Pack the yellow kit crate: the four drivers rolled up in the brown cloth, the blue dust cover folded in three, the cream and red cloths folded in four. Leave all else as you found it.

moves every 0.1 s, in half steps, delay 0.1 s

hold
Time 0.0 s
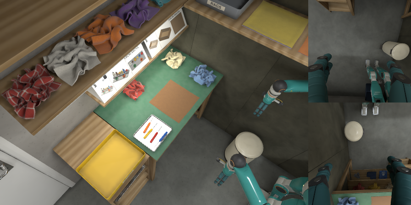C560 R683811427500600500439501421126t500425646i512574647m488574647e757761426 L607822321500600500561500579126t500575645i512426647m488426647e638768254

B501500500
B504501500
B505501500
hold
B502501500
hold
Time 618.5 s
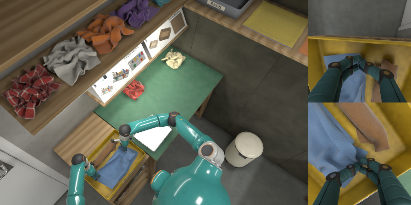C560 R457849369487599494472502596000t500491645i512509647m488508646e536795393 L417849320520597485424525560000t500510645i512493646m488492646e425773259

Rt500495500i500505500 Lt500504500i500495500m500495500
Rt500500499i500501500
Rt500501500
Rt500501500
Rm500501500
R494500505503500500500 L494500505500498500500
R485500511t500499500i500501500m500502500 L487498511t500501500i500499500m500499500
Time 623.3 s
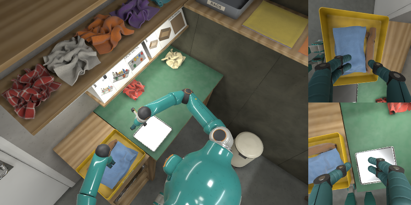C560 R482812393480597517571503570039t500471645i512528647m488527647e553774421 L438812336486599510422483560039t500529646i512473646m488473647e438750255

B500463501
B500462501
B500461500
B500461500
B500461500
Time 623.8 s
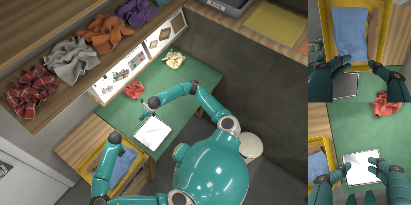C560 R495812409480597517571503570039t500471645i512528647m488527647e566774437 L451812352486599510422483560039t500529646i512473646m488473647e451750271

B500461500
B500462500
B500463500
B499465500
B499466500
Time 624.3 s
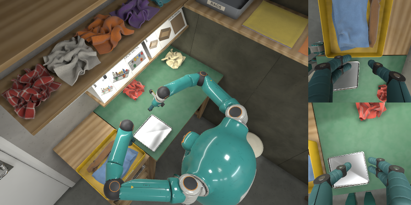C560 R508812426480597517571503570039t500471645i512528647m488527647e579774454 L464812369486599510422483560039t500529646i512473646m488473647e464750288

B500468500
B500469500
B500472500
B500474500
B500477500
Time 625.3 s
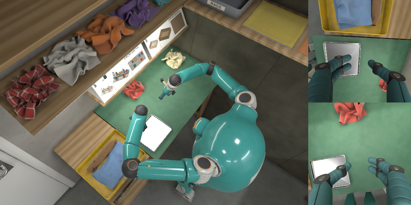C560 R524812447480597517571503570039t500471645i512528647m488527647e596774475 L480812390486599510422483560039t500529646i512473646m488473647e481750309

hold
hold
hold
hold
hold
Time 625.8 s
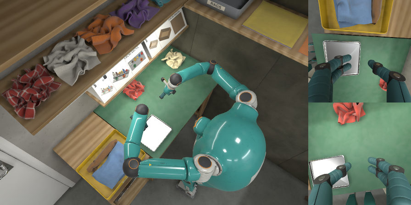C560 R525812448480597517571503570039t500471645i512528647m488527647e597774477 L481812391486599510422483560039t500529646i512473646m488473647e482750311

hold
R507500515503502502500e515486511
R514500532505502504500t500499500i500501500m500501500e530474519
R521500552508504506500e545480523
R528502564510504507500e554490524
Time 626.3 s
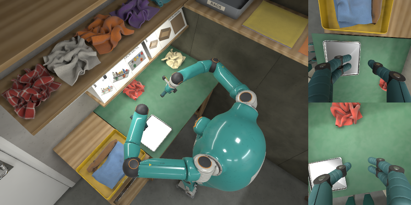C560 R527812453478596520572502569040t500471646i512528647m488528647e600771479 L481812391486599510422483560039t500529646i512473646m488473647e482750311

R529504570511504508500
R529506573511506508500
R526502573511506508500
R527504571511506508500
R529504573513506509500
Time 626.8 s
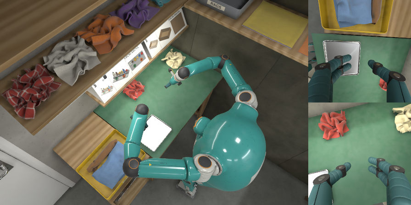C560 R535813472472591531575501566041t500471646i512528647m488528647e616770485 L481812391486599510422483560039t500529646i512473646m488473647e482750311

R529506573513506509500
R527506571511506508500
R525506572511506508500t500499500i500501500m500501500
R525506572513506509500
R526506573511506508500
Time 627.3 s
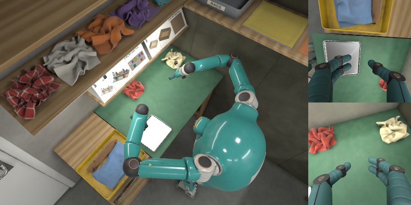C560 R542814492467585542579500561041t500470646i512529647m488529647e631768487 L481812391486599510422483560039t500529646i512473646m488473647e482750311

R526506573510508507500
R523506574508512506500
R523508574506512505500
R522510572506512505500
R522510572508512503500
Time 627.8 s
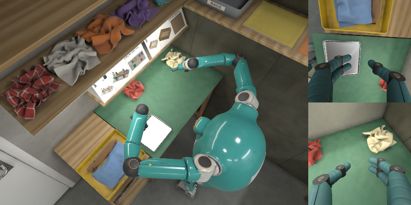C560 R549816512467579552584500554042t500470646i512529647m488529647e642768487 L481812391486599510422483560039t500529646i512473646m488473647e482750311

R522510572508512503500m500501500
R522512572508512503500
R522512572508512506500
R522514572508512506500
R519512570508512503500
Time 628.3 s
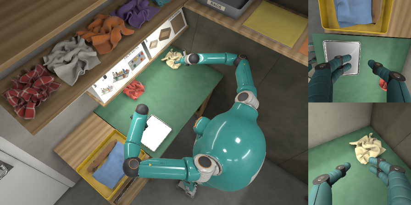C560 R555819532470574560590500544043t500470646i512529647m488530647e645769487 L481812391486599510422483560039t500529646i512473646m488473647e482750311

R514510557506510502500
R511508540505508504500
R505504521
hold
R500500500
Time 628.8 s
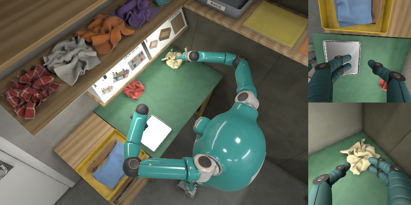C560 R558821544473571565593500538043t500470646i512529647m488530647e645771487 L481812391486599510422483560039t500529646i512473646m488473647e482750311

hold
Ri500499500m500499500
R504502508499504502500
R512504518498510506500t500503500i500497500m500496500
R519508528497514510500t500503499m500497499
R524512535496518512500t500503500i500497500m500497500
R526514539495520514500t500502500i500499500
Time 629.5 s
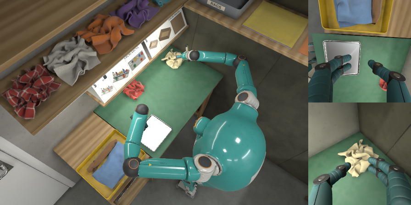C560 R560822548474570566595504532039t500472645i512527647m488527647e646772486 L481812391486599510422483560039t500529646i512473646m488473647e482750311

R524516539494520515500t500503500i500497500m500498500
R522518538494522515500i500496500m500497500
R522520538494524515500t500508500i500495500m500491500
R521520535496524516500t500504500i500495500m500495500
R518520533496522516500t500507500i500495500m500492500
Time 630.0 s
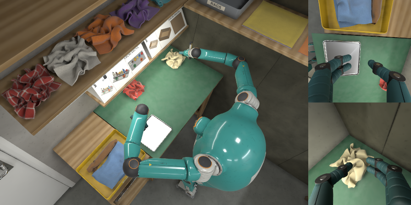C560 R567826558478571567597519511030t500476645i512523647m488523647e646775486 L481812391486599510422483560039t500529646i512473646m488473647e482750311

R515524531496518512500i500495500
R514526532497514508500t500504500i500495500m500495500
R512530531499508504500t500504500i500495500m500495500
R511534530500502503500t500504500i500495500m500495500
R509538529t500504500i500495500m500495500
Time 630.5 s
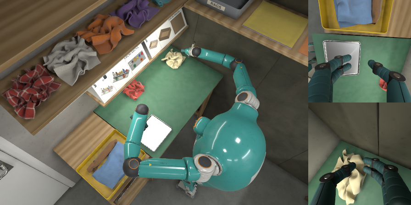C560 R571833567481571568596529496015t500483645i512516647m488515647e643780486 L481812391486599510422483560039t500529646i512473646m488473647e482750311

R507538527t500504500i500495500m500495500
R504540525t500504500i500495500m500495500
R501540523t500504500i500495500m500495500
R498534516t500504500i500494500m500495500
R499526509t500504500i500495500m500496500
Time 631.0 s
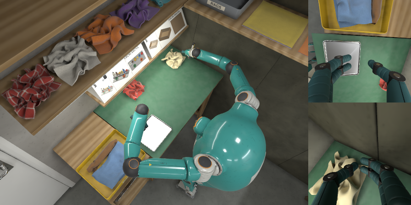C560 R573844574481571568595530496003t500489645i512509647m488508647e636785484 L481812391486599510422483560039t500529646i512473646m488473647e482750311

R499514504t500504501
Rt500502499i500498499m500498499
Rt500505498i500495498m500495498
Rt500505497
Rt500506498i500495498m500495498
R500502500t500502499i500498499m500498499
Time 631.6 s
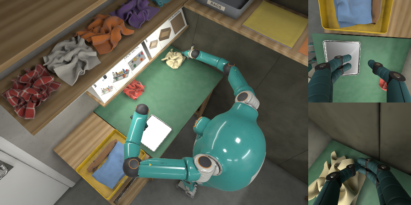C560 R572847576481571568595530496000t500494645i512503646m488503646e634787484 L481812391486599510422483560039t500529646i512473646m488473647e482750311

R499504502
R499508502
R496508502
R498510503
R499510502
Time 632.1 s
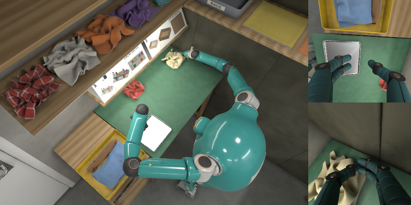C560 R572849576480571568595530496000t500494645i512503646m488503646e632788484 L481812391486599510422483560039t500529646i512473646m488473647e482750311

R499510502
R499510502
R497508500
R497510500
R500510500
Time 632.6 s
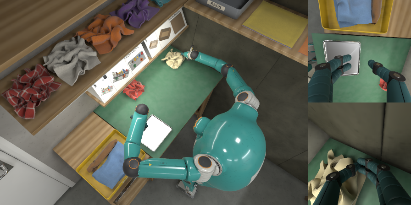C560 R572852577480571568595530496000t500494645i512503646m488503646e630789483 L481812391486599510422483560039t500529646i512473646m488473647e482750311

R500510500
R500508500t500504499i500497499m500496499
R500500500t500506498i500495499m500495499
hold
Ri500496498
Ri500495498
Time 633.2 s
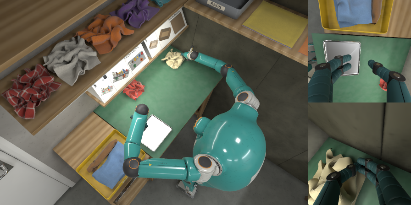C560 R572853577481571568595530496000t500494645i512502647m488502646e629790483 L481812391486599510422483560039t500529646i512473646m488473647e482750311

Rm500495498
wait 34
R504502495500498500500
R510504490498498499500
R518504486496498499500
R524506480494496498500t500506497
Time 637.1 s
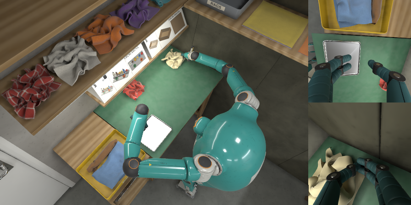C560 R573853575480571567596529497000t500494645i512502646m488501646e632790483 L481812391486599510422483560039t500529646i512473646m488473647e482750311

R526506474494494498500
R525504471494494498500
R525504469494496498500
R523504468494496498500
R521504468494494498500
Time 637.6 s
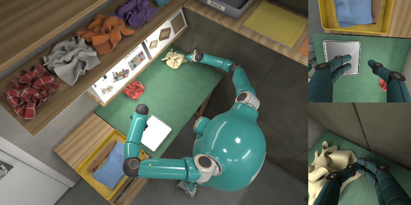C560 R579853568478574563596528500000t500494645i512502646m488500646e643787484 L481812391486599510422483560039t500529646i512473646m488473647e482750311

R521504468494494498500
R517504466494492495500
R513502465494488495500
R510502465492486497500
R509502464492486497500
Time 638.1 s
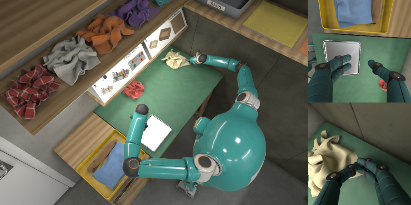C560 R583853559475578557596526507000t500494645i512502646m488500646e653783483 L481812391486599510422483560039t500529646i512473646m488473647e482750311

R504502464494486495500
R502502462495486496500
R500502463494488498500
R500502463494490498500
R499502464495490496500
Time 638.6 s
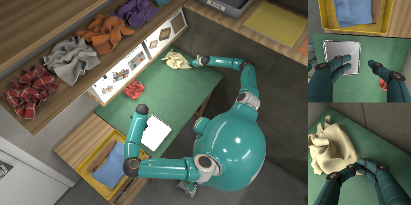C560 R584853549471582550596524516000t500494645i512502646m488501646e659779483 L481812391486599510422483560039t500529646i512473646m488473647e482750311

R499502464495488496500
R497500463494488498500
R497500463496490499500
R497500470497492498500
R498502479497494498500
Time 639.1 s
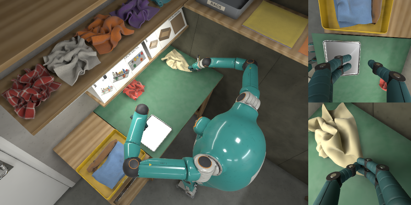C560 R583853539468584544594523525000t500494645i512502646m488501646e663776482 L481812391486599510422483560039t500529646i512473646m488473647e482750311

R499502487
R499502494
hold
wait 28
R499502492500496500500
R496504482498492499500
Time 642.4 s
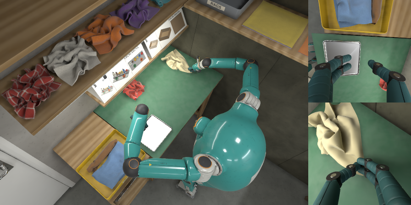C560 R583853537468585542594522526000t500494645i512502646m488501646e663775482 L481812391486599510422483560039t500529646i512473646m488473647e482750311

R494504471498490499500
R491504461498486499500
R490504456498484499500
R488504455497484498500
R487504453497482498500
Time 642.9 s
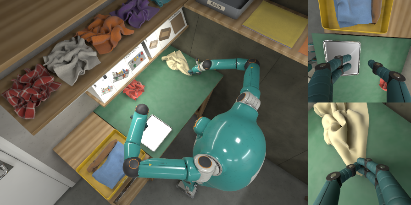C560 R581853529464585538591522536000t500494645i512502646m488501646e665774481 L481812391486599510422483560039t500529646i512473646m488473647e482750311

R487504453497482498500
R487504453497484498500
R486504455497484498500
R486506455498484499500
R484506454498484499500
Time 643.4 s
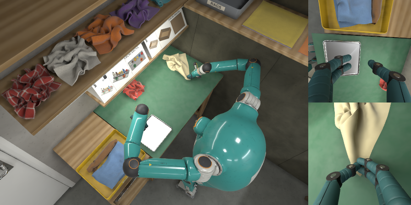C560 R577853517461587531585520549000t500494645i512502646m488501646e666773481 L481812391486599510422483560039t500529646i512473646m488473647e482750311

R484504454497484498500
R482504453497484498500
R481506454497484498500
R481506454497486498500
R479504453498488499500
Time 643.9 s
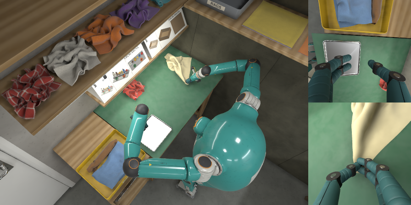C560 R573853506459588524577520561000t500494645i512502646m488501646e665773481 L481812391486599510422483560039t500529646i512473646m488473647e482750311

R478504455498488499500
R478504455498488499500
R478504455498488499500
R479504458498490499500
R477504456498490499500
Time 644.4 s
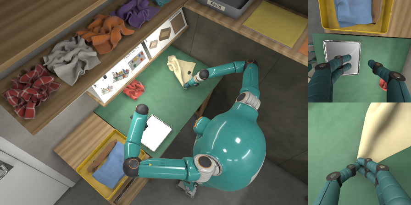C560 R568853494458589518570519569000t500494645i512502646m488501646e663776482 L481812391486599510422483560039t500529646i512473646m488473647e482750311

R477504456498490499500
R477506456500490500500
R477506456500490500500
R478506455498490499500
R477504454498490499500
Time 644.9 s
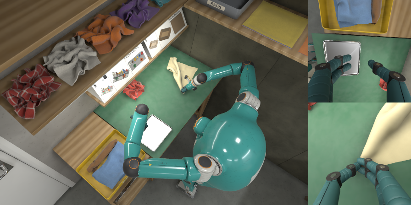C560 R562853483457589515564518575000t500494645i512502646m488501646e658780483 L481812391486599510422483560039t500529646i512473646m488473647e482750311

R476504455498490499500
R474504457498490499500
R476504458498490499500
R474504457497490500500
R474504457498490499500
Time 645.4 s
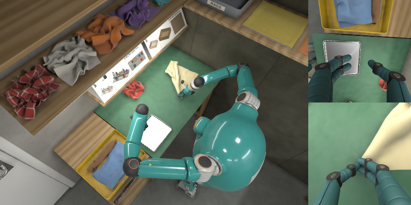C560 R556853472457590510557518580000t500494645i512502646m488501646e652785483 L481812391486599510422483560039t500529646i512473646m488473647e482750311

R474504457500490500500
R476506455500492500500
R476506455500492500500
R474506457499492502500
R474506457497492500500
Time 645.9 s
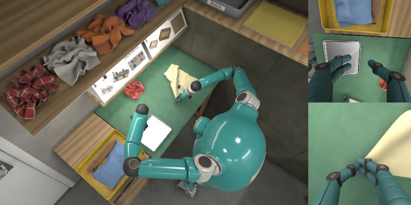C560 R550853461457590507550518585000t500494645i512502646m488501646e645790482 L481812391486599510422483560039t500529646i512473646m488473647e482750311

R474506457498492499500
R474504457500494500500
R473504456499494502500
R473506456499492502500
R473506459500492500500
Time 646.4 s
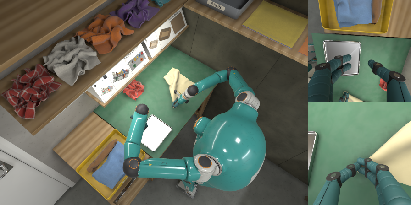C560 R544853451456590503544518588000t500494645i512502646m488501646e636795481 L481812391486599510422483560039t500529646i512473646m488473647e482750311

R473506459500492500500
R473506459498492499500
R474506457498492499500
R474506457499492502500
R477506464499494502500
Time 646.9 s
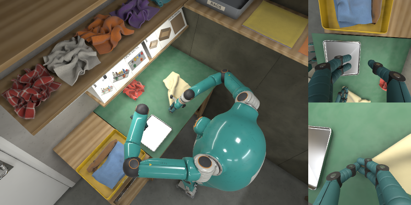C560 R537854440457590500538518591000t500494645i512502646m488501646e626799479 L481812391486599510422483560039t500529646i512473646m488473647e482750311

R481506472500496500500
R488506482
hold
hold
hold
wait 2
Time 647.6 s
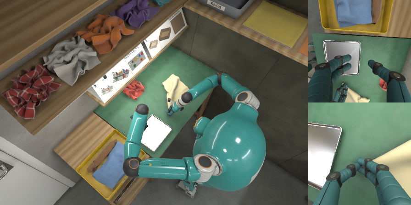C560 R534854435456590499534518592000t500494645i512502646m488501646e621801477 L481812391486599510422483560039t500529646i512473646m488473647e482750311

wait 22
R497500498 L502500504500506500500
R498490499t500505498i500497498m500497499 L507500510499514502500
R504470505t500499500i500504500m500504500 L521500525498522503500
R508452513t500497500i500506500m500506500 L532500538498528503500
R512454521500504497500t500490500i500512500m500513500 L532502538496532502500
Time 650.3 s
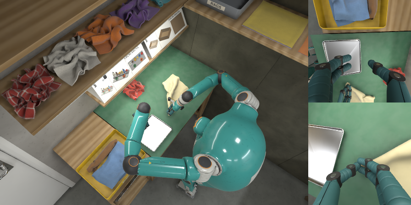C560 R534849435456590498534518592000t500494645i512504646m488503646e621800478 L484812395486598511430483569039t500529646i512473646m488473647e482750314

R516462526502508494500t500496501i500505501m500506501 L525502530495532504500t500499500m500501500
R520462534504510491500t500491501i500510501m500510501 L523504526495530504500i500501500
R524458545504512491500t500496500i500505500m500505500 L525504530496530502500
R530460551503512492500t500492500i500508500m500508500 L528506533498528503500
R533462553503510492500t500498500i500503500m500503500 L528506533498526503500
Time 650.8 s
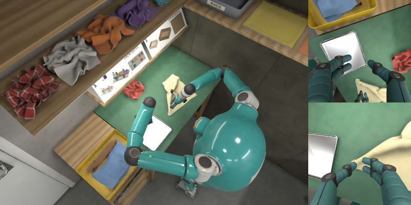C560 R540838445462592504543514589013t500484646i512515647m488515647e624791482 L491812403487599511454484587037t500528646i512473646m488473647e482751324

R532464555503510492500t500494500i500506500m500506500 L530506534496526502500
R531466557503510492500t500496500i500504500 L531508535496526502500
R530470554503510492500t500494500i500506500m500505500 L533508536498528503500
R530476551503510492500t500497500i500503500 L534508539498530503500
R526482546500510493500t500497500i500503500m500503500 L534508539498532503500
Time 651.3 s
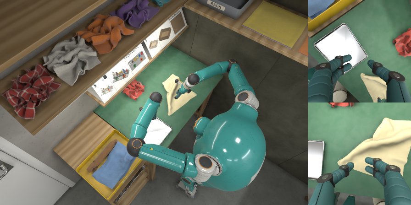C560 R549828460469594510552508585027t500477646i512522647m488521647e633780486 L500814413486598511478486596037t500528646i512473646m488473647e485752335

R524486542497510493500i500502500 L533508536498532503500
R521486540497510493500m500502500 L531508535500532503500
R521488540497510493500t500499500 L533508536500532503500
R521488540497510493500t500499500i500501500 L535508540499530502500
R522488538496512492500t500499500i500501500m500501500 L537510541499530502500
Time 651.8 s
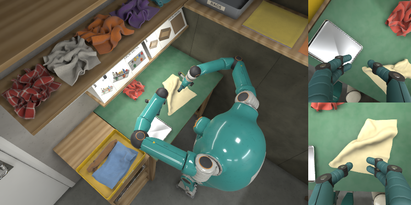C560 R556824471476596511560506580032t500475646i512524647m488524647e640774487 L509816423487598514508487599037t500528646i512473646m488473647e488754345

R520490537496512492500t500499500m500501500 L538512542500532503500
R519492538497510493500t500499500i500501500m500502500 L538512542502532501500
R519494538499510494500t500499500m500501500 L540512544502532501500
R520496537497510493500 L540512544499530502500
R517498532496508495500 L533510536499524502500
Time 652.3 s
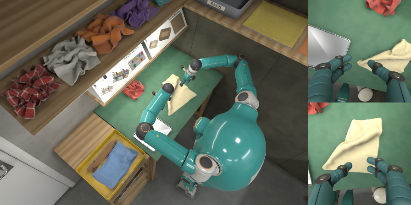C560 R561822481483598511569504573035t500474646i512525647m488526647e644770487 L520819435491598517537488592037t500528646i512473646m488473647e494756357

R512500521498506496500 L523508526502518501500
R505500511 L512504514502510501500
hold
R500500500
hold
L500500500500498500500
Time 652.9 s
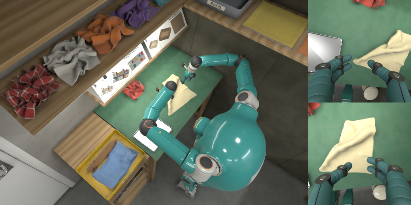C560 R563822485486599510571503570035t500473646i512525647m488526647e646769487 L524821440491598518547488587037t500528646i512473646m488473647e498757362

R503504500500508500500 L500504500498492499500
R507508497497516500500 L503508500500486497500e504496505
R510512497496524499500 L507512497500478497500
R512514497496532499500 L508514499498470496500t500499500i500501500m500501500
R514516495496536499500 L508518499498468496500
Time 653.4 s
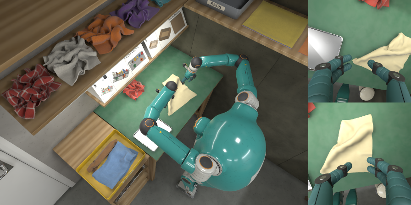C560 R565823485487599510579504562035t500473646i512525647m488526647e646769487 L525822440491598516538488592037t500528646i512473646m488473647e499757363

R514516495496536499500 L508518499498468496500
R514516495496536499500 L508516499498468496500
R514516495496536499500 L510516497499468494500
R514516495496536499500 L510516497499468494500
R514516495497536498500 L510518497498466496500
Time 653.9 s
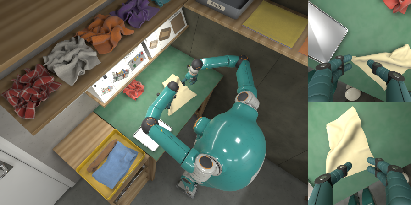C560 R569828483491599509595506532035t500473646i512525647m488526647e648771486 L527827439491599512508489599035t500527646i512474646m488474647e500760366

R514516495497536498500 L508518499498466496500
R515516496496536499500 L507516497498468496500
R514516498496534499500 L507516497498468496500
R512516497496534499500 L508516499498468496500
R514516495496536499500 L508516499499468494500
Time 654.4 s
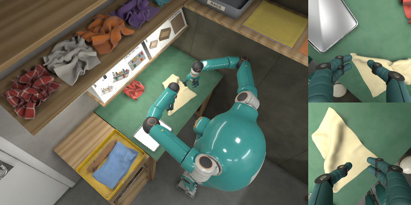C560 R572832482495600508600505498035t500473646i512525647m488526647e650773486 L530831438492599507476491597035t500527646i512474646m488474647e502763368

R515516496496536499500 L510516497499468494500
R515516496496536499500 L510518497498468496500
R514516495496536499500 L508518499498468496500
R512516497496536499500 L508516499498468496500
R512516497496536499500e508498499 L507516497498468496500t500499500
